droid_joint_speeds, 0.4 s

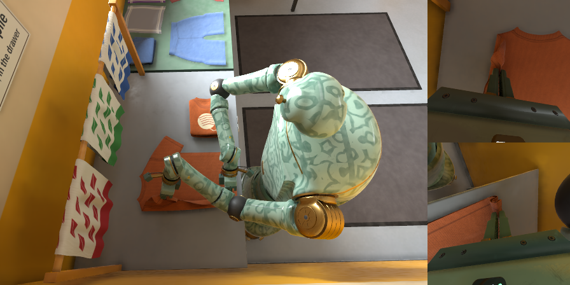R joints 67 18 -101 116 -149 53 -89, 293 112 841, -1 66 -75, -1 75 66, 5. L joints 43 -10 -26 84 33 -140 70, 568 110 891, 34 32 -88, 2 -94 -34, 4. Torso joints 312. Base. Camera 353 328 1896, 1 -41 -91, -100 0 -1

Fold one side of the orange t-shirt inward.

[-0.02, 0.10, -0.01, 0.04, 0.02, -0.07, -0.03, 0.94, 0.09, -0.15, -0.21, -0.39, -0.19, 0.13, 0.12, 0.94, 0.000, 0.000, 0.000, 0.000]
